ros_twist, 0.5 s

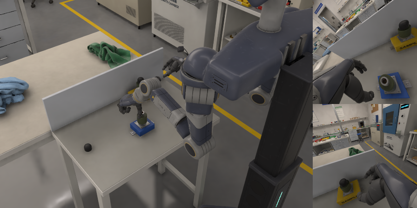R 604 -105 174, 42 58 -70, 81 -59 0, 29, tips 15 16 124, 15 77 125, 7 44 74, -10 40 66, -22 39 59. L 503 180 121, 0 -1 -100, -94 -34 0, 63, tips 15 -8 124, 23 -85 125, 6 -86 125, -10 -40 66, -22 -39 60. Base. Camera -431 804 1119, 59 -49 -64, -64 -77 0

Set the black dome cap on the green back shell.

right_twist: {linear: {x: 0.000, y: 0.001, z: 0.000}, angular: {x: 0.00, y: 0.00, z: 0.00}}
right_gripper: {position: 0.029}
right_thumb: {thumb_x: 0.000, thumb_y: 0.000, thumb_z: 0.000}
right_index: {index_x: 0.000, index_y: 0.000, index_z: 0.000}
right_middle: {middle_x: 0.000, middle_y: 0.000, middle_z: 0.000}
right_ring: {ring_x: 0.000, ring_y: 0.000, ring_z: 0.000}
right_little: {little_x: 0.000, little_y: 0.000, little_z: 0.000}
left_twist: {linear: {x: 0.037, y: 0.216, z: -0.022}, angular: {x: 0.01, y: 0.00, z: 0.73}}
left_gripper: {position: 0.062}
left_thumb: {thumb_x: 0.000, thumb_y: 0.000, thumb_z: 0.000}
left_index: {index_x: 0.000, index_y: 0.000, index_z: 0.000}
left_middle: {middle_x: 0.000, middle_y: 0.000, middle_z: 0.000}
left_ring: {ring_x: 0.000, ring_y: 0.000, ring_z: 0.000}
left_little: {little_x: 0.000, little_y: 0.000, little_z: 0.000}
cmd_vel: {linear: {x: 0.000, y: 0.000}, angular: {z: 0.000}}
